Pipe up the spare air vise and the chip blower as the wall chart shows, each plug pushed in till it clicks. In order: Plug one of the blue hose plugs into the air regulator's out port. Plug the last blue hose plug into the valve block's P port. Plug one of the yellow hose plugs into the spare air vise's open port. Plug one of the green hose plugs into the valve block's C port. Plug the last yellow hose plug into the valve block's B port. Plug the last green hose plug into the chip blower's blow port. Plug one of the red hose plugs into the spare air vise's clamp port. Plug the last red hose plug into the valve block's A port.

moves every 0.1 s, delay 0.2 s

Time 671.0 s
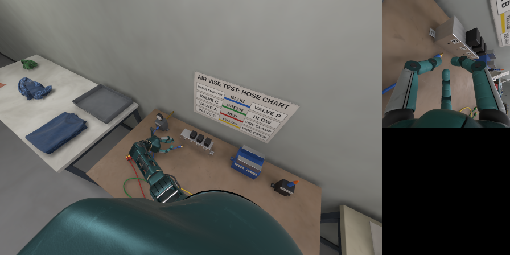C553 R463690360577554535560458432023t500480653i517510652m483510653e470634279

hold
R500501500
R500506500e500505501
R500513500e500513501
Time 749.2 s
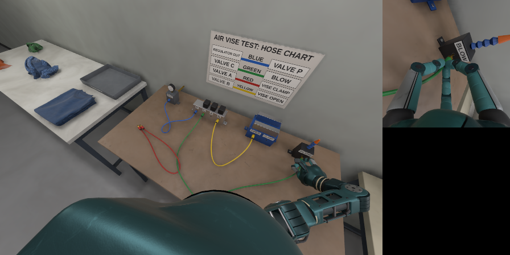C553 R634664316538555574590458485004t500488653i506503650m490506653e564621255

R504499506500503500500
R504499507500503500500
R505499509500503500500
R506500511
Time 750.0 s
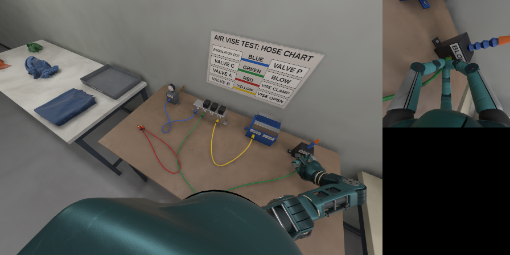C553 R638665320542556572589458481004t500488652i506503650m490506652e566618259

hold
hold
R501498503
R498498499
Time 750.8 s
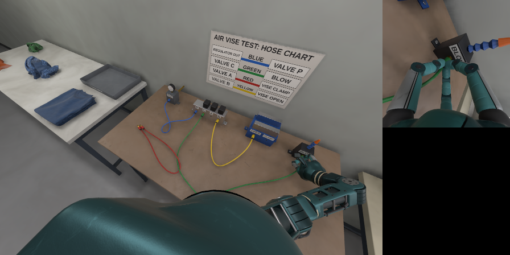C553 R637665319542555572589458481004t500488652i506503650m489506652e564620257

Rt500495501i506504501m495503501
hold
hold
R499499500
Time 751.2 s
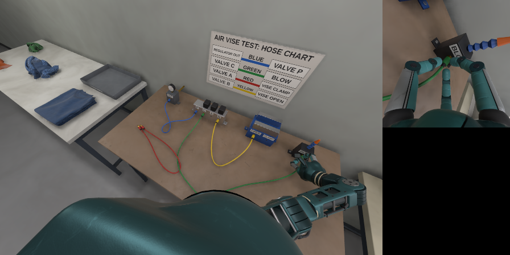C553 R637664319542555572589458481022t500480653i516509652m483510653e565620257

R495493497
R488486495
R473482498501499500500
R457481503501498499500
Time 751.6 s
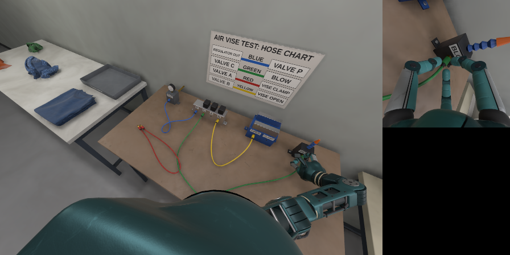C553 R635663318542555572588458481023t500480653i517510652m483510653e562623257

R444487510501497499500
R439494515501495499500
R437500519501492499500
R438502519501491499500
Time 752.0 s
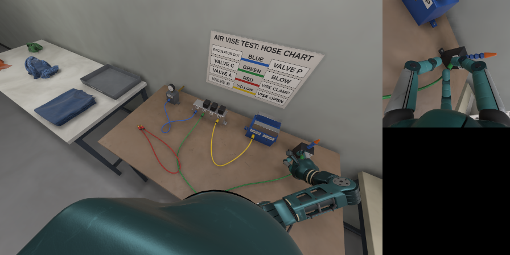C553 R617656321541554574589457483023t500480653i517510652m483510653e546636256

R438502519501490500500
R438502519501490500500
R438502519501489500500
R438502518501489500500
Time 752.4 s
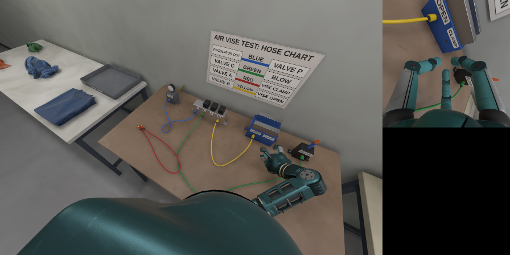C553 R591656329532553579589456494023t500480653i517510652m483510653e531643256

R439501518500488500500
R439501517500488500500
R439501517500487501500
R438502517500487501500
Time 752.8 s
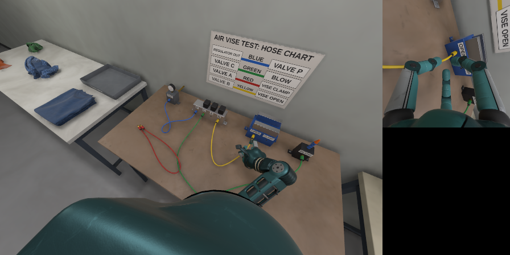C553 R565657337519553583589455508023t500480653i517510652m483510653e519647255

R439501518500487501500
R439501518501486500500
R439501517501485500500
R439501517500486501500
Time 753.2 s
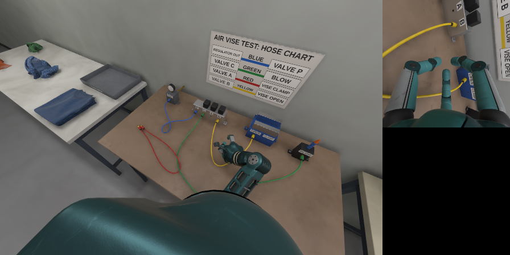C553 R538658344504553585587456523023t500480653i517510652m483510653e512648254

R438500517499486501500
R438500517499485501500
R439501517500485501500
R439501518500485501500
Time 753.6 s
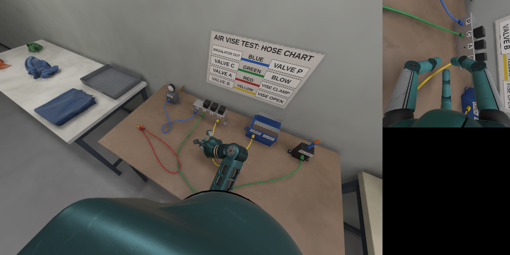C553 R512658351487553584580456541023t500480653i517510652m483510653e508648257

R439500518500484500500
R439499518500484500500
R439500518499484501500
R438500518499485501500
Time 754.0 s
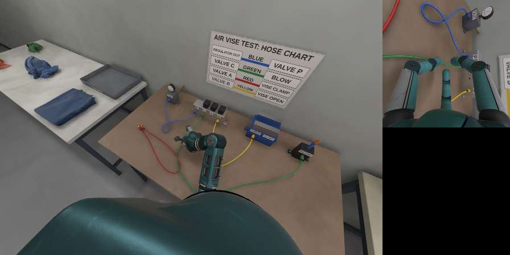C553 R485658359469554579570456557023t500480653i517510652m483510653e505647265

R438500518500485500500
R439502518500484500500
R440505518499484500500
R440509517499485500500
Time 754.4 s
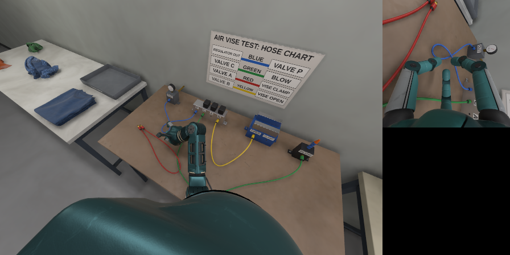C553 R459659366453554570556457571023t500480653i517510652m483510653e498642278

R447515515500487500500
R456520512500489500500
R471518508499492500500
R483513505
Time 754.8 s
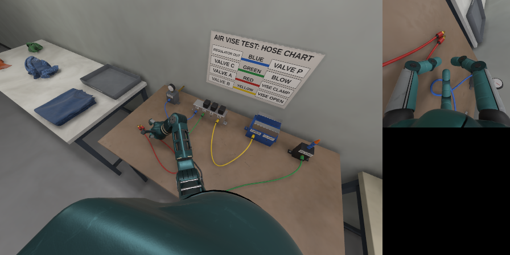C553 R435664372440555558540458581023t500480653i517510652m483510653e490634290

R493507503500499500500
hold
hold
hold
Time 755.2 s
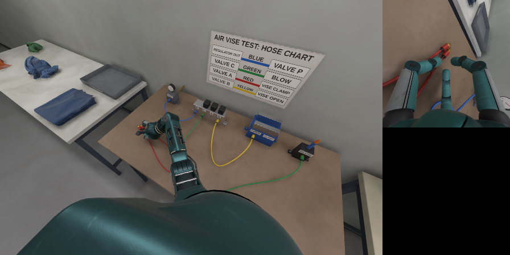C553 R428669373437555554536458584023t500480653i517510652m483510653e487631293

hold
R501500501
hold
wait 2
R498500502498500498500t500501500i499500500m501499500
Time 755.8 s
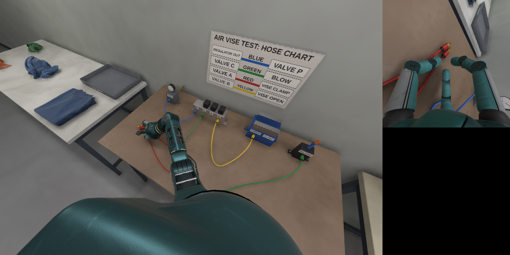C553 R428669374437555555536458584023t500480653i517510652m483510653e487631293

R494501505496501496500t500504498i495497498m506497497
R489502508494502493500t500503500i498499500m502499500
R487505508492502491500t500502499i498499499m502499499
R488509507493502492500t500503499i497498499m504498499
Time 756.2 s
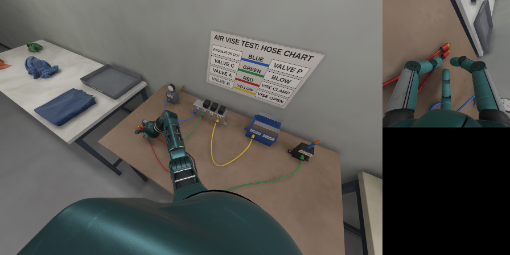C553 R426669376441561552535460585017t500483652i514508651m486508651e485627297

R491514506495502495500t500501500i499500500m501500500
R495513503498501497500t500503499i496498498m504498498
R498508502t500499501i502501501m498501501
R498505501t500498501
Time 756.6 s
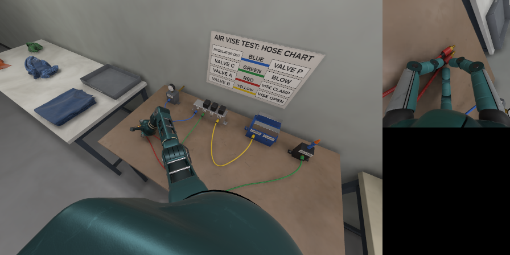C553 R422674378447570549533464587013t500485651i513507651m488507651e480619303

R496503502t500496503m497502502
R496503501t500495503
Rt500494503
hold
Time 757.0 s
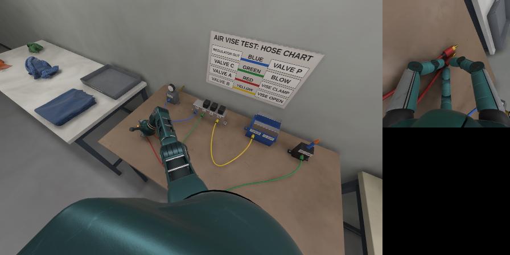C553 R421675379447569549533464587014t500487651i515508652m487508652e478617305

Rt500499502i499499501m501500501
Rt500502502i497498501m503498501
R500503500500500501500t500503501i496498500
R505502504503500504500t500499501i495497500m499500500
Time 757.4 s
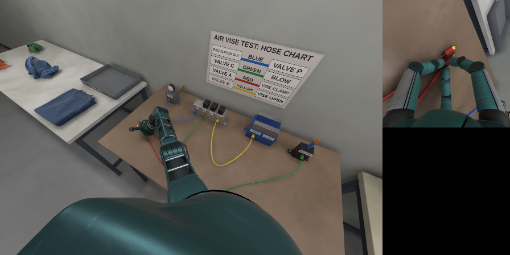C553 R421675379447569549533464587012t500488652i514508653m488507652e478617305

R511501509506500507500t500503499i495497498m505497498
R516501511508500509500t500505498i494497497m507496497
R516502510509500509500m507496497
R511501506506500506500t500502499i500500499m504498498
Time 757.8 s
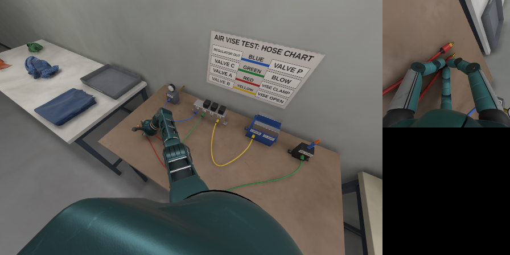C553 R425675381442561554536461584006t500489653i508505651m489507653e483621303

Rt500497499i505503501m499501499
Rt500494500i508505502m496502500
Rt500494500m496503500
Rt500494500
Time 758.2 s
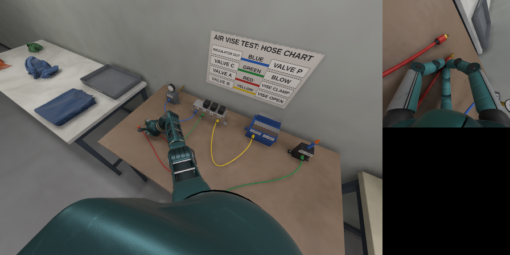C553 R427675383439555557538458582010t500486652i511506651m488507652e485622302

Rm497502500
Rt500496501
Rt500500501i498499500m501499500
R498503501t500502501i496498500m503498501
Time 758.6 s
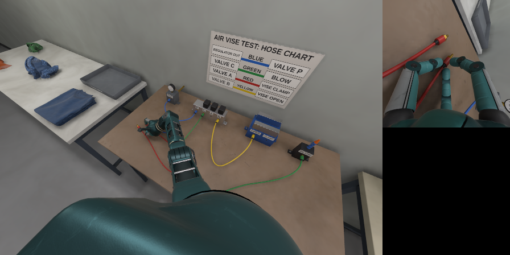C553 R427674383439555557538458582018t500483651i515509652m485509652e485622302

R497504502t500503501
Rt500503501i496498500m503498500
R499503502t500503501i497498500m499500500
Rt500500499i497498498m503498498
Rt500503498i494497497m507496497
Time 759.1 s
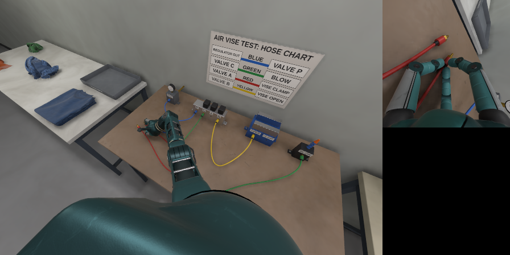C553 R426675384439555557538458582009t500487652i511506652m489507652e485621304

hold
hold
R501500500500502501500
R501496501501504502500
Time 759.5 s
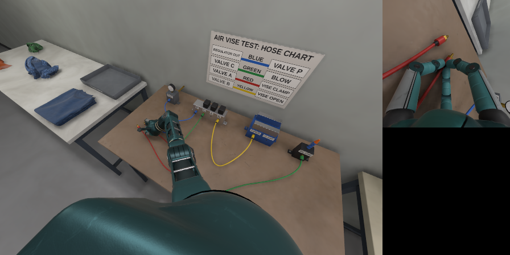C553 R426675384439555557538458582005t500488651i507504651m490506652e485621304

R503490501503508502500
R506484501504512503500t500503499i498499499m505497498
R510481501505516504500i499500499m504498498
R513480502506518505500i499500500
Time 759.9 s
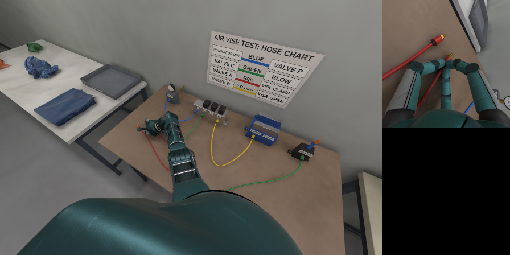C553 R427672384442552563546457578005t500487652i507504651m490506652e486628296

R515483502506520504500
R516486502506521503500i499499500m505497498
R516489502505522502500m504497498
R517492502504522501500
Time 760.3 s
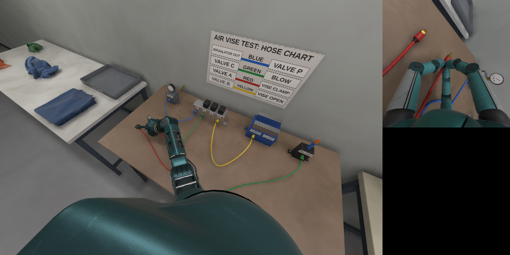C553 R433665385459544580567455559005t500487652i507504651m490506652e488636285

R517495501504522501500
R518496500503522501500
R519498499502522500500
R520498500502522500500
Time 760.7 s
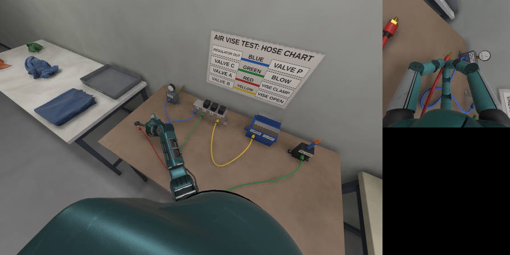C553 R441662386486539591582454533005t500487652i506504651m490506652e487641278

R521498498502522500500
R521497497501522500500
R523498496501523500500m505497497
R525499495501523500500m504497498
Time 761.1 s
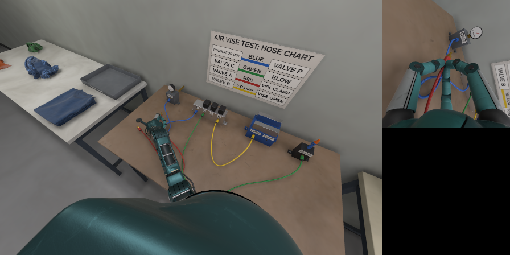C553 R451660386515536592588453504005t500487652i506504651m490506652e485642274

R528499493500523499500
R530499491500522499500
R533500489500522500500
R535500487500523500500t500503499
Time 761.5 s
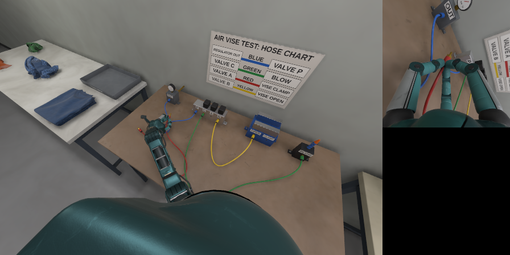C553 R463660383544536582585453475005t500487652i506504651m490506652e483641274

R539500486500523500500
R542500484500522500500m505497497
R545501482500521500500m505497498
R547500481500520500500
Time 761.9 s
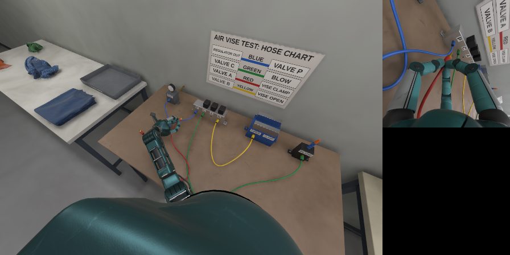C553 R479660377568536564573453450005t500487652i506504651m490506652e484642274

R548500479500518499500
R547499478500516499500
R547500477500513500500t500504498i498499499m505497497
R547500476500510500500i499499499
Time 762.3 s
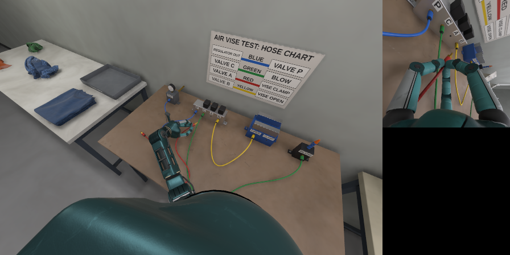C553 R499660368583536544556453432005t500487652i506504651m490506653e488644271

R546500475500508500500t500504499
R546499474500506500500
R546499474500504499500
R546499474500503499500
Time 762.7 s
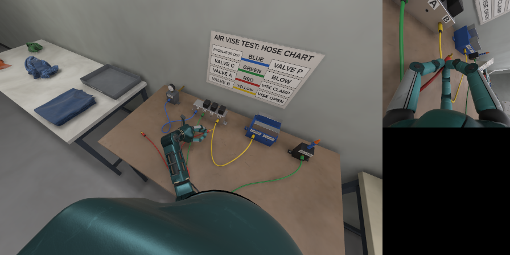C553 R518660358588536532547454425004t500487652i506503650m490506652e495647263

R546499474500501500500
R546499474499499501500
R547499474499496501500
R548499475500494500500
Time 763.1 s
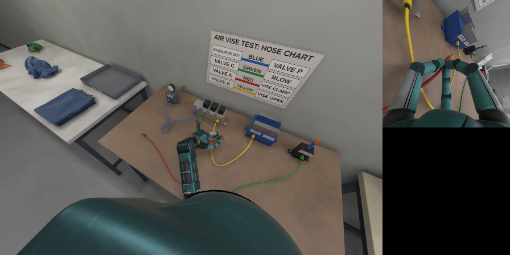C553 R538659346588536529545454424004t500487653i506503650m490506652e501650251

R549499476500492501500
R549500478499490501500
R550500482498487502500
R551502486498484502500
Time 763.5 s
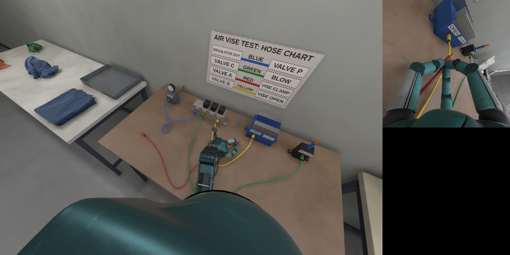C553 R558659336584539538553454429004t500487653i506503650m490506652e501650241

R549503492498481503500
R545505497497480504500
R538506503496479504500
R532507507496480503500
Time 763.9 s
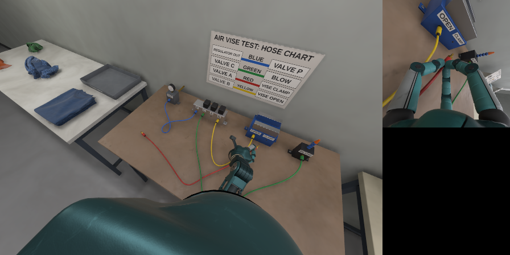C553 R578661331571543555570454445004t500487653i506503650m490506652e508650247

R525507509496482503500
R518506508497486503500
R511504506498490502500
R507502504498494501500
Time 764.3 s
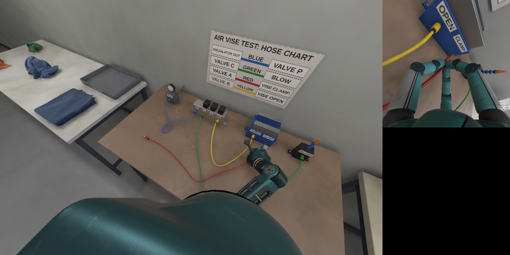C553 R590664335551549570584456469004t500487653i506503650m490506652e523646255

hold
hold
hold
hold
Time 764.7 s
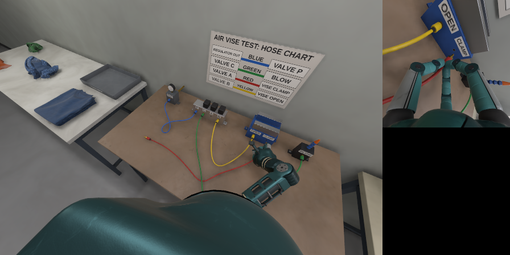C553 R593665336545551573587457477004t500487653i506503650m490506652e527644257

hold
R500501500
hold
hold
hold
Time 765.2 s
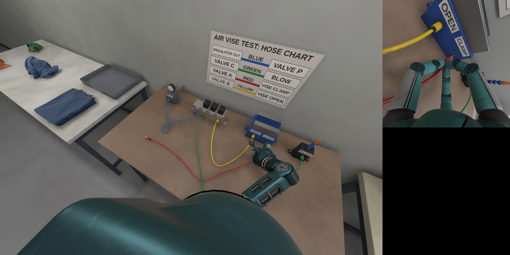C553 R593665336545551573587457476004t500487653i506503650m490506652e527645257

R503499505497496502500
R506498510495493503500
R507498510497494502500
R505501507
R504501505
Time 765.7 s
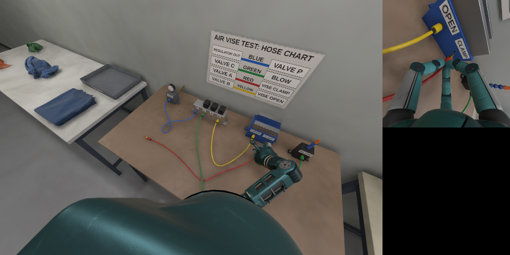C553 R594664339540555573589458483004t500487653i506503650m490506652e533642260

R504500504
R503499505500501500500
R503498506500502500500
R504498507500503500500
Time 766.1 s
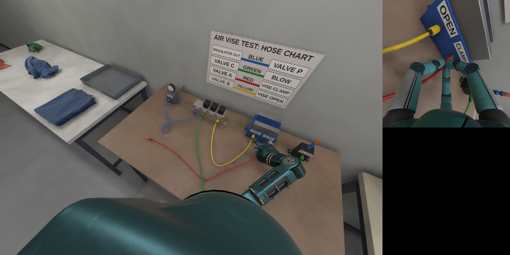C553 R596665341539556574590458484004t500487653i506503650m490506652e535640262

R506499509500503499500
R506500510
R506500511500501500500
R507499512
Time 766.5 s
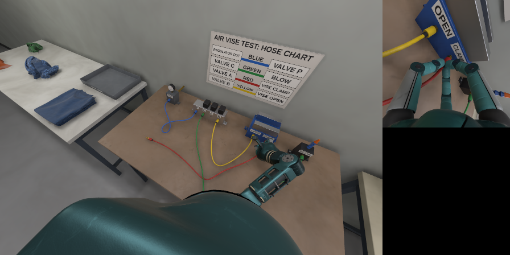C553 R597665343542556572589458481004t500487653i506503650m490506652e536640264

R508499512t500504498i498499500m506496498
R507499510
hold
hold
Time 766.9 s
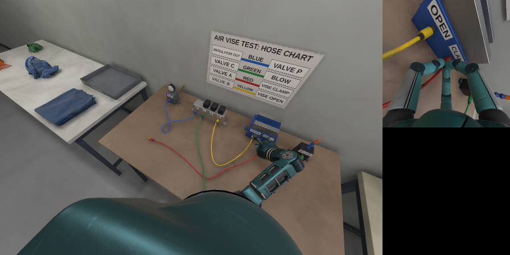C553 R599665345541557571589459481004t500487652i505503650m490506652e537639266

R502499503t500505498
R498499498
R498499498t500502499i502501500m503498498
R498499498t500496500i508504501m497502499
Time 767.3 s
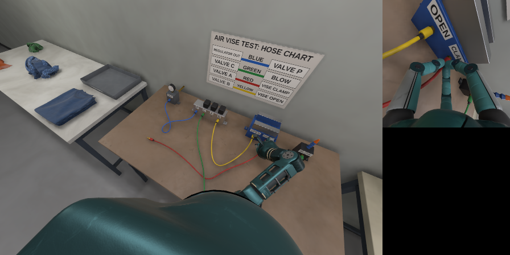C553 R598665344542557571589459481003t500488652i505503651m490506653e536639264

Rt500492500i512507502m494504499
R499500499m493504500
hold
hold
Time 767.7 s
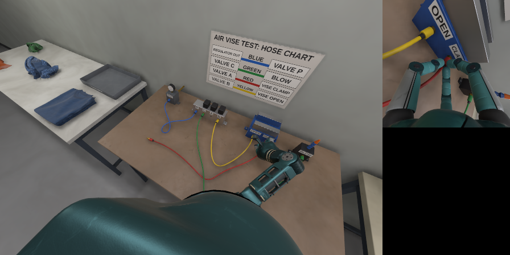C553 R598664343542556571589458481015t500483652i513507652m487508652e535640263

hold
R499499499
R496493496
R490486494500499499500
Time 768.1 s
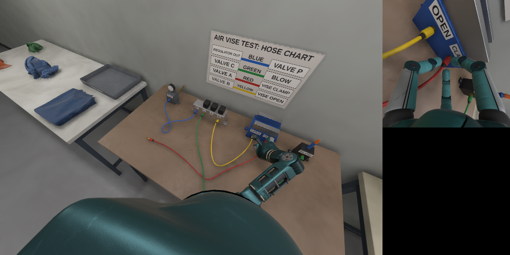C553 R597665343542556571589458481023t500480652i517510653m483510652e535640263

R474482493500495499500
R457481494500490498500
R446487498500487498500
R440494502500485497500
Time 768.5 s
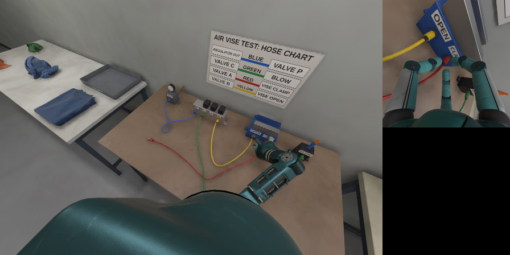C553 R590659341539556573589457485023t500480652i517510653m483510652e530642261

R438500505500483497500
R439502506500482497500
R440503507500483498500
R439503507500483498500
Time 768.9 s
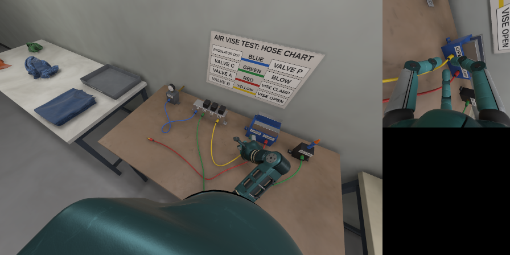C553 R565656342525554580588453504023t500480652i517510653m483510652e520646258

R439503506500483497500
R439503506500482497500
R440502506501482498500
R440502506501482498500
